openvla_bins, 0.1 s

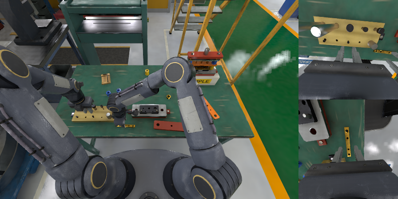R -153 138 754, 0 56 83, -5 83 -56, 36. L -361 69 742, 0 56 83, 100 0 0, 24. Base. Head 0 56. Camera 764, 0 -56 -83

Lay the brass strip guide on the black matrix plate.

128 131 132 128 128 128 84 128 128 128 128 128 128 56 128 128 128 128 128
